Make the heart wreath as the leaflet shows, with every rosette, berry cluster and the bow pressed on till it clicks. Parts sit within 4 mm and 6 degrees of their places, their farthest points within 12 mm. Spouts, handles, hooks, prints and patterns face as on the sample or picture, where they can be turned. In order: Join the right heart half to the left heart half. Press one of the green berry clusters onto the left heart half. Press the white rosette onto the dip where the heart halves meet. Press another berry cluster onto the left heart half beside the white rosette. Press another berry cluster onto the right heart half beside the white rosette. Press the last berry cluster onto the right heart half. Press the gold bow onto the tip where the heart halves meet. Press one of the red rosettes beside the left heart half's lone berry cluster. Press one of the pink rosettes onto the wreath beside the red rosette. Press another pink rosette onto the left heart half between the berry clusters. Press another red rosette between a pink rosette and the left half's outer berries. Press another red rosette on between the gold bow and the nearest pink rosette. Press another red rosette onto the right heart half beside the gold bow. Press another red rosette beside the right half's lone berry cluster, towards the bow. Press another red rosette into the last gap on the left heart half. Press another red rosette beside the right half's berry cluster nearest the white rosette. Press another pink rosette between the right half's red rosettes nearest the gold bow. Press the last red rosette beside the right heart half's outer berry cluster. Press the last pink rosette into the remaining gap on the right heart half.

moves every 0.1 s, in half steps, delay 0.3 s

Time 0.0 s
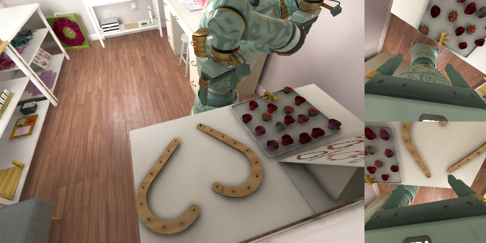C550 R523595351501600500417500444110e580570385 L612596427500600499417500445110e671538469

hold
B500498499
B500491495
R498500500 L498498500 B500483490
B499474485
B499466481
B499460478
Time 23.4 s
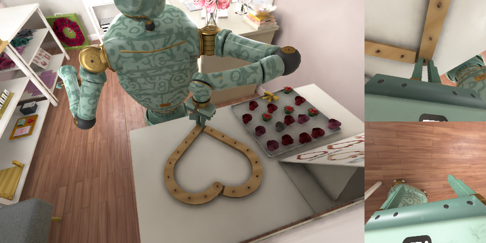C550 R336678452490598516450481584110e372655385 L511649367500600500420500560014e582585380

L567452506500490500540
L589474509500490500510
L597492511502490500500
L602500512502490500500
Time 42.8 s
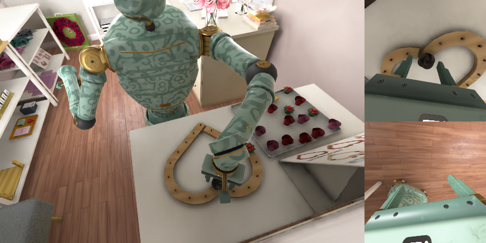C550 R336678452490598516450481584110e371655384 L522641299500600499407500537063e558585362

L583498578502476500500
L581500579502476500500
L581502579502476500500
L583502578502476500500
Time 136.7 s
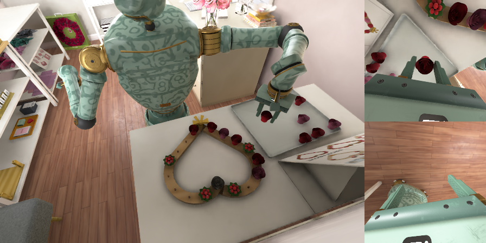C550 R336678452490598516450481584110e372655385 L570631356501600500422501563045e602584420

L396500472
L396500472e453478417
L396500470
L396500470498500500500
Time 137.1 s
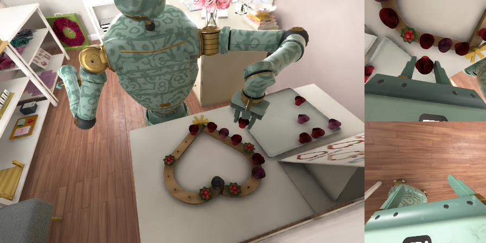C550 R336678452490598516450481584110e372655385 L547631349501600500422500563045e597581402

L396500470
L396500470
L396500470
L396500470
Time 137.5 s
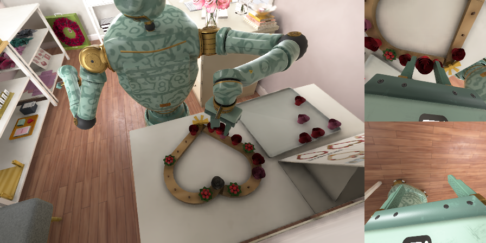C550 R336678452490598516450481584110e372655385 L524632343501600500422500563045e584576384

L398500470498498500500
L409502475
L429508479
L460516487
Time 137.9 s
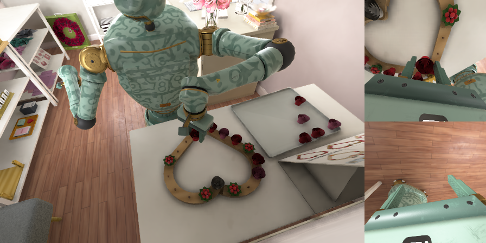C550 R336678452490598516450481584110e372655385 L504632338501600500422500563045e566574369

L484520496
L498512499
L500504500
hold
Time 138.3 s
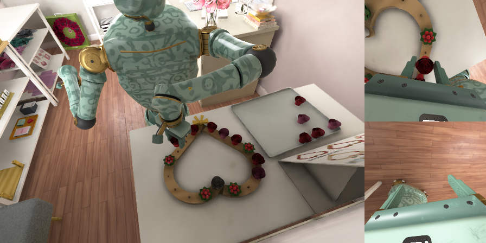C550 R336678452490598516450481584110e372655385 L486634333501600500422501562045e552574362

hold
hold
L505518503
L508534506
L505538505
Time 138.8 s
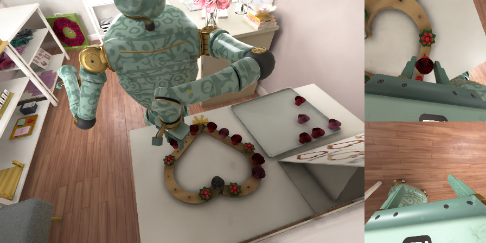C550 R336678452490598516450481584110e371655385 L485635333500600500422500562045e552575361

L501534504
L500526502
L500520500
L500518500
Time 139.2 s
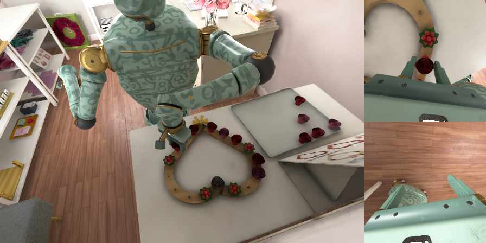C550 R336678452490598516450481584110e371655385 L486642334500600500422500562045e553579361

L499518502
L500516502
L500514502
hold
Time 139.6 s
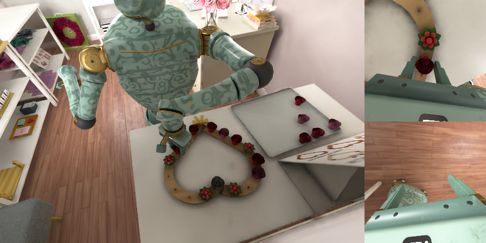C550 R336678452490598516450481585110e371655385 L486647334500600500422500562045e553582361

L500514502
hold
hold
L500504502502502500514
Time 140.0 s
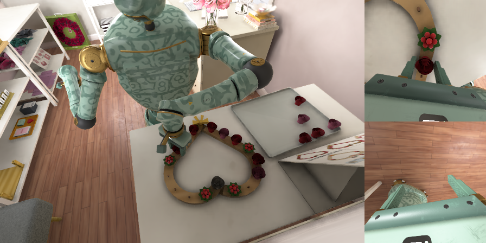C550 R336678452490598516450481584110e372655385 L486648334500600499422501562045e553583361

L500500502502502500518
L500498502
L500492502
L500484500
L502472500
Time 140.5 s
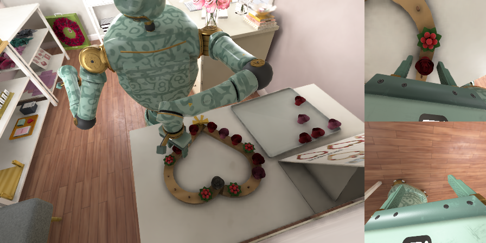C550 R336678452490598516450481584110e371655385 L486648334500600500422500563063e553583360

L506450500500498500500
L517434502500496502500
L550446504500494502500e546472526
L584470508500494500500e569490537
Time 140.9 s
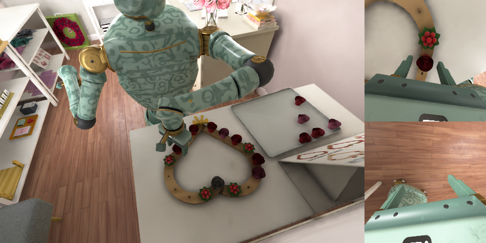C550 R336678452490598516450481585110e371655385 L487644334500600500422500563063e553581361

L601488510500494500500e579504544
L603496509502494500500
L605500509502494500500
L605500509500492498500
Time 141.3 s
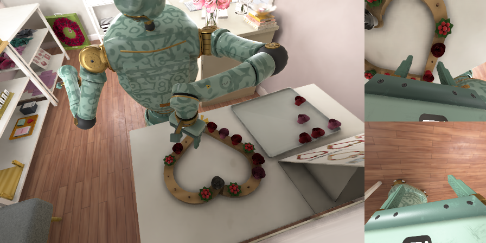C550 R336678452490598516450481584110e372655385 L500634335500600500419500559063e563575366

L605502509500492498500
L605500509502494500500
L605500509502494500500
L605500509500494498500
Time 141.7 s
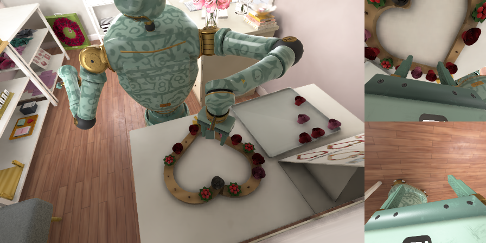C550 R336678452490598516450481585110e371655385 L523634336500600499416500555063e580577378

L603500509500494498500
L603500509502494500500
L603500507502492500500
L605500507500492498500
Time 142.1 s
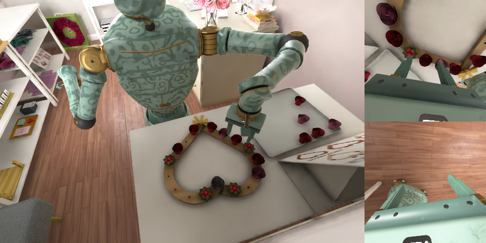C550 R336678452490598516450481585110e371655385 L547634338500600500414500551063e591580393

L605498507500494498500
L603498509500494498500
L603500509500492498500
L603500509500492500500
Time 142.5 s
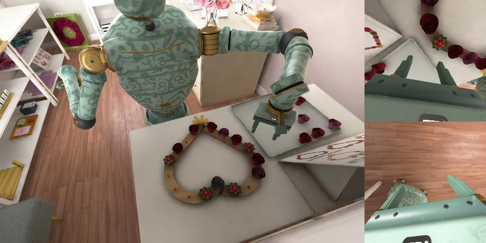C550 R336678452490598516450481585110e371655385 L570634339500600500411499546063e598583405

L603502507500494500500
L600506506500494498500
L586516506500494498500
L567524506500496498500
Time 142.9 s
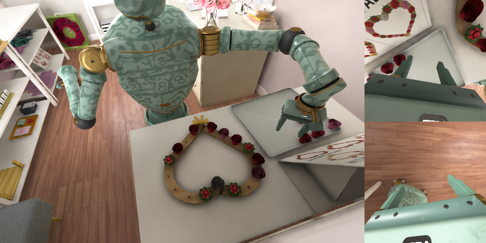C550 R336678452490598516450481585110e371655385 L593634341499600500409499541063e601585412

L544522503500496498500
L525514500
L510506500
hold
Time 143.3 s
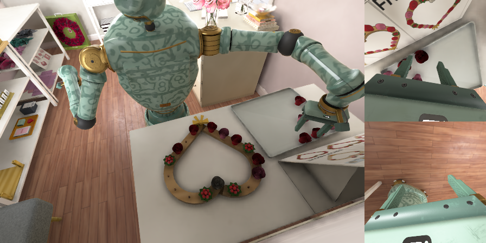C550 R336678452490598516450481585110e371655385 L610638342499600501408499538063e601587414

L500500500
hold
hold
hold
hold
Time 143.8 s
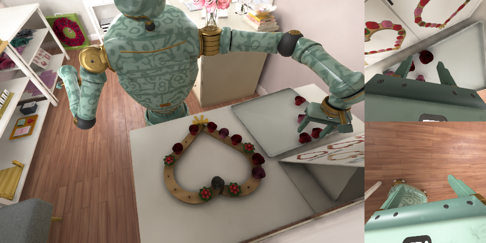C550 R336678452490598516450481584110e371655385 L613639342500600500407500537063e601588413

L497520503
L497540503
L499544502
L498538500
L499526502
L500514502498500499471
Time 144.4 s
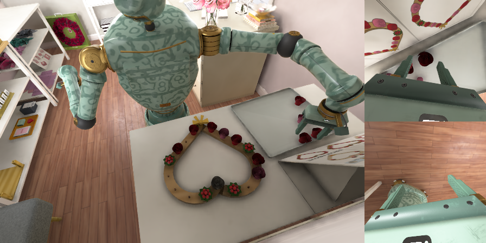C550 R336678452490598516450481584110e371655385 L612644342500600500407500537063e601589414

L500504500
L500498500500500500500
hold
hold
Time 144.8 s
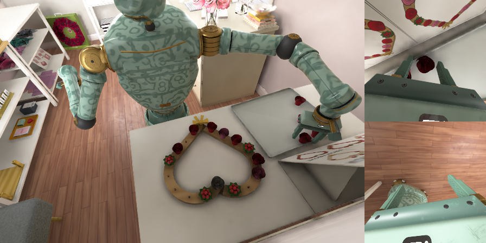C550 R336678452490598516450481584110e371655385 L612650342500600500407500537046e601591414

hold
L498488500
L498474500
L500450500500502500500
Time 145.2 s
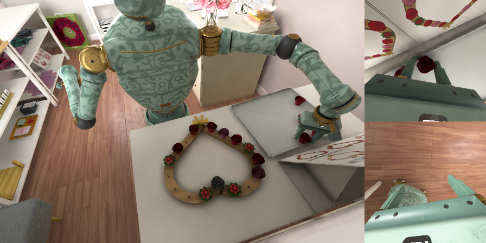C550 R336678452490598516450481584110e371655385 L612650342500600500407500537045e601591414

L496430499500504500500e499472496
L471426493500508500500
L443436485500512500500
L422462478502514500500
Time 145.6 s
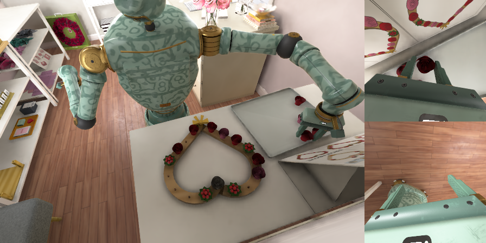C550 R336678452490598516450481584110e371655385 L612646342500600500407500537045e601590414

L409488473502514501500
L405500466500514502500
L407500459500514500500
L410498452500514500500
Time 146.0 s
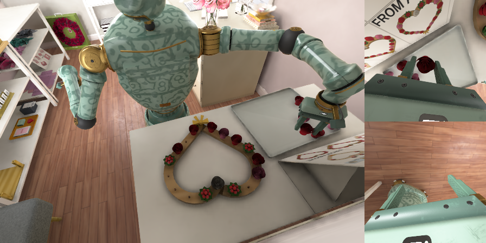C550 R336678452490598516450481584110e372655385 L601631339501600500411501545045e600585412

L412500445499516502500
L417500440499516502500
L424500434500514500500
L427498430500514500500e447492427
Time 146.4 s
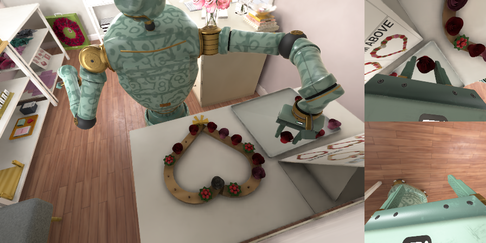C550 R336678452490598516450481584110e372655385 L580631330501600500416501554045e596583401

L430498427498514500500e441492428
L434498426498514499500
L437498427498514499500
L445502435498512500500
